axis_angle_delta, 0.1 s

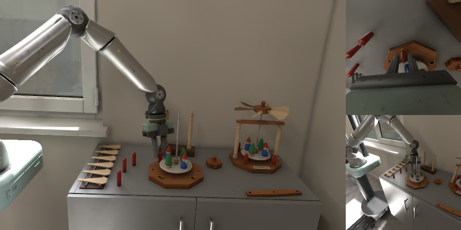R 533 256 54, 11 -18 -98, 86 50 0, 23. Camera 522 -693 492, 5 96 -29, 100 -4 5

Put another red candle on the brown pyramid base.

position: -0.4 0.2 3.4; rotation: 0.28 0.21 0.94 4.9; gripper: 2.6
